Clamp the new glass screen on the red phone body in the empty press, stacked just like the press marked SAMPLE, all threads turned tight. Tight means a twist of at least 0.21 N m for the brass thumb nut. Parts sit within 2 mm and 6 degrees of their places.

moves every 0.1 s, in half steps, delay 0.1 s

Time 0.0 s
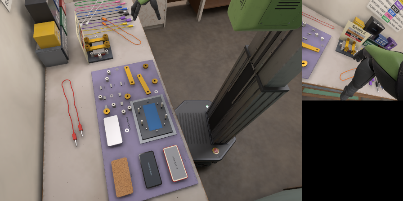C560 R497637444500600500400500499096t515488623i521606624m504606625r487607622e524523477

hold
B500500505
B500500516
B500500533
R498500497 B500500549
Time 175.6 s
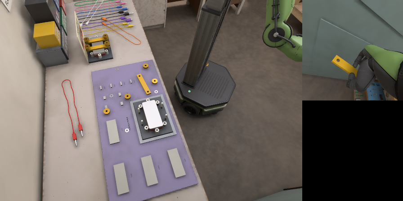C560 R681663320499600500494500400008t518530606i518563608m507544563r490543556e627621394

B500500524
B500500516
R497500499 B500500508
R499500498 B501500500
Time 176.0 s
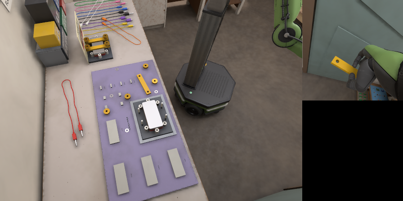C560 R695663325499600499501499400009t517530607i519563608m507545563r490543556e635621394

B505500492
B510500483
B515500475
R502502499 B520500467
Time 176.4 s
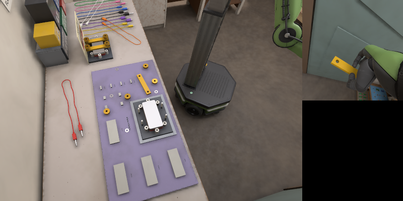C560 R693663323499600499500499400009t517530607i519563608m507545563r490543556e635621393

R499500498 B525499460
B529499452
B533499446
B537498441
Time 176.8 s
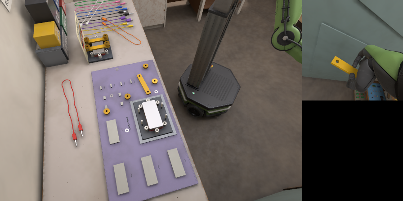C560 R682663312499600499489499401009t517530607i519563608m507545563r490543556e632621388

R500500500 B541498435
B544497430
R499500498500500500500 B547497426
R497500499 B550496421
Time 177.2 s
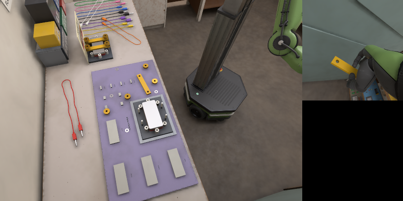C560 R663663296499600499471499404009t517530607i519563608m507545563r490543556e626621381

B551496418
B553496415
B555495414
B556495412
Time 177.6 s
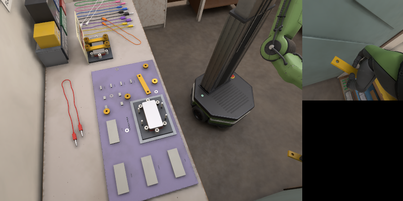C560 R633663282499600500450499414009t517530607i519563608m507545563r490543556e617621373

B556495412
B556495414
B556495414
B554495416
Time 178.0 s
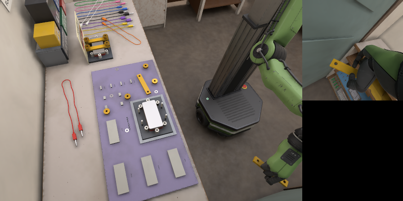C560 R597663275499600500429499429009t517530607i519562608m507545563r490543556e605621367

R498500501 B553495418
B551496421
B549496425
B547496428
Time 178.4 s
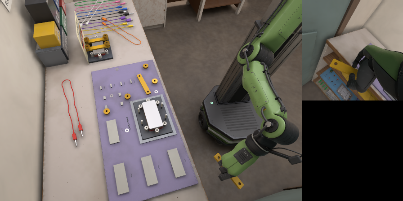C560 R563663277499600501414499448009t517530607i519562608m507545563r490543556e593621364

Rt501505497i500494496 B544496432
R500498500 B540497439
B536497445
B533498450
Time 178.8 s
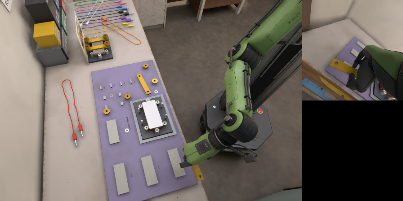C560 R536664284499600501406499467008t517530607i518561607m507545563r490543556e583621364

R501498502 B529498457
B524498464
B519498471
R503498501 B514499478
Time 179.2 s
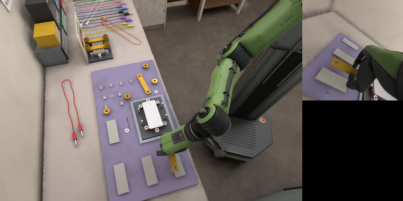C560 R519663292499600501402499479008t518530607i518561607m507545563r490543556e576621364

B509499486
B505499492
hold
hold
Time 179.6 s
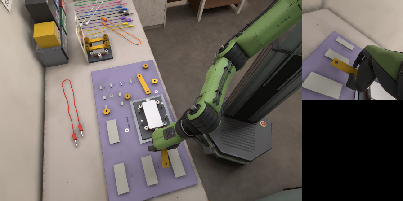C560 R513663294499600501401499484008t518530607i518561607m507545563r490543556e574621364

R500498500
hold
hold
Ri501495498
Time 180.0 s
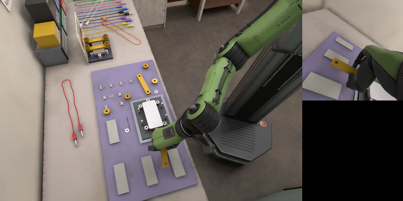C560 R513663295499600501401499484008t518530607i518561607m507545563r490543556e573621364

hold
hold
hold
R505502497500496500500 B500500500
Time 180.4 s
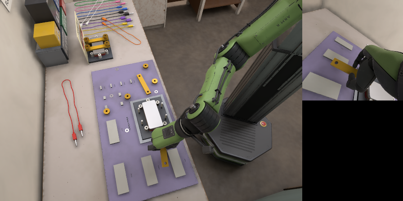C560 R513663295499600501401499484008t518530607i518562607m507545563r490543556e573621364

R512504492500494500500
R517508489500490500500
R517508486498490501500
R519510485498488501500
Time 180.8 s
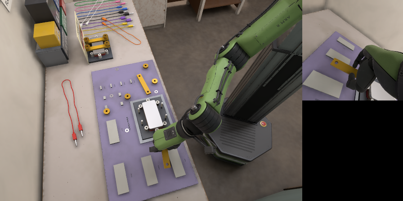C560 R515664294499600501402499480009t518530607i518562607m507545563r490543556e574621364

R520508486498488501500
R521510485500488500500
R520510484500488500500
R520510484500488500500
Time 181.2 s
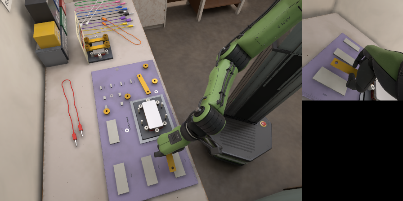C560 R519666291498600500404498472009t518530607i518562607m507545563r490543556e576623365

R519510485498488501500
R520512486498488501500
R520514486498488501500
R515522487500488500500
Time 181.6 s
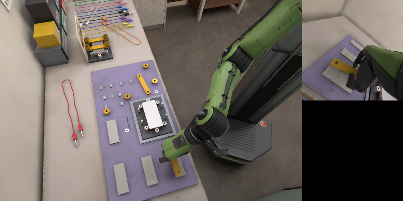C560 R522668288498600499407498464009t518530607i518562607m507545563r490543556e579625364

R510528490500490500500
R505532494500492500500t500506496i501494498
R502530499
R501526502500496500500
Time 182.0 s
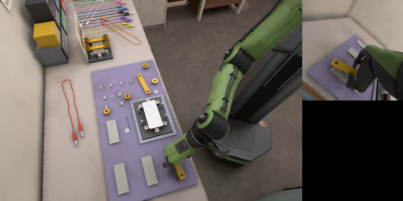C560 R525674286498600499410497457009t518530607i518562608m507545563r490543556e581626364

R501520502
hold
hold
R500500500
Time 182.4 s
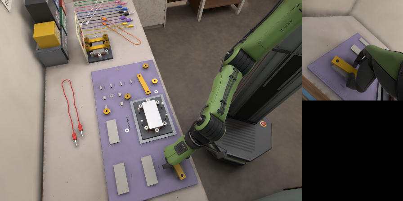C560 R525678286498600499411498455009t518530606i518563608m507545563r490543556e582627364

hold
hold
Rt500503499i500496499
Rt500500501i500499500
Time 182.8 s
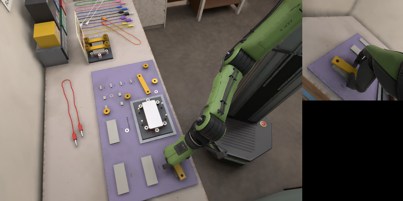C560 R525678286498600499410498455009t518530606i518563609m507545563r490543556e582627364

Rt500498500i500501500
R500502500t500497500i500503499
Rt500495501i500505500
Rt499495500i499506500m500499503r500499502
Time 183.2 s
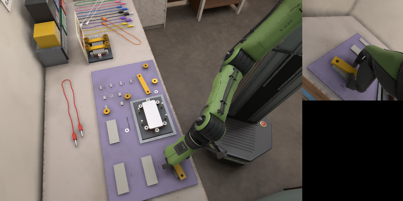C560 R525678286498600499410498456011t518529606i518564609m507545563r490543556e582627364

Ri499504500m500499506r500499505
Rr500499505
Ri500500499m500500506r500499506
Rm500500505r500499505
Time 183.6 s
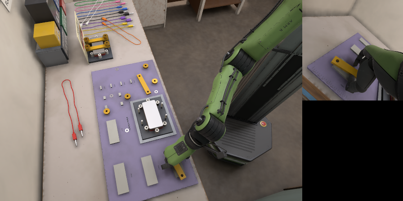C560 R525678286498600499410498455018t517524606i517570608m507544568r490542560e582627364

Rm500499505r500499504
hold
Rr500500501
Rr500500501
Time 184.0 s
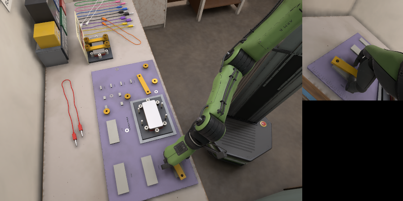C560 R525678286498600499410498455017t517524606i517569608m507543574r490540566e582627364

hold
R502502499
R502506499499500498500
R502508499
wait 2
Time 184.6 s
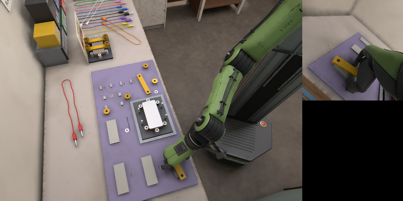C560 R525679286498600499410498456017t517524606i517569608m507543574r490540566e582627363

Rt501504500i501496500
Rt501505500i501495500
hold
Ri500498500
Rt500502500i499500500
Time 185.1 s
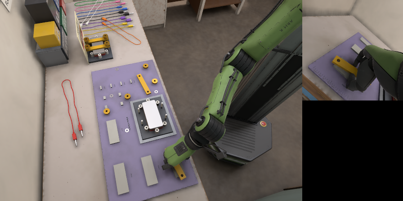C560 R525679286498600499410498456011t517528606i518566608m507543574r490540566e582627363

hold
Rt500503500
hold
R500500500t500503501
Rt500499500i500497499
Rt500502499i501495498m500500498r500500498
Rt500504498i501493497m500500497r500500497
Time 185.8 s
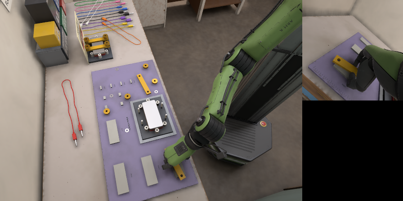C560 R525679286498600499410498456008t517531606i517566608m507543574r490540566e582627363

Rm500500497
Rt501504498i501493497m500500497r500500497
Rm500500497r500500497
Rm500500497
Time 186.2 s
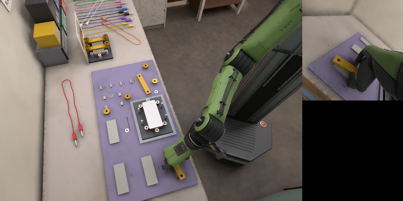C560 R525679286498600499410498456007t518532606i517565608m507543570r490540562e582627363

Rm500500497r500500497
R503498501500500500500m500500497
R502492503500502500500
R500484507500504500500m500500497r500501498
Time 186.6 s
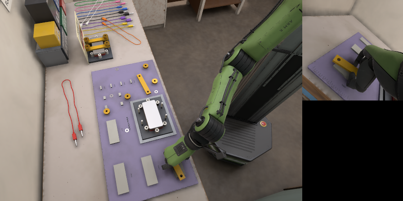C560 R525679286499600499410498456007t518532605i517565608m507543566r490540559e582627363

R494474516500510500500
R489468527499518498500
R483462538499528498500t500506498i501494498m500501499r500501498
R480460545499534498500
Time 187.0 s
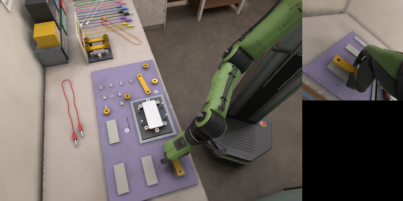C560 R524674290499600499406498465008t518531606i518564607m507543564r490541557e580626366

R479462548499536498500
R481468550499538498500
R479472548499538498500
R481478547501538497500
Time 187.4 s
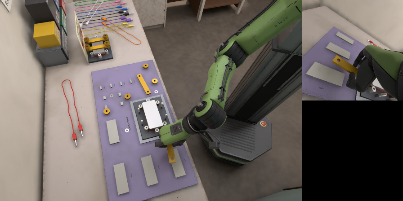C560 R519667300500600497400500490008t518531606i518564608m507544563r490542556e576624371

R480484545501538497500
R482488544501538497500
R482490541502538499500
R484492540502538499500
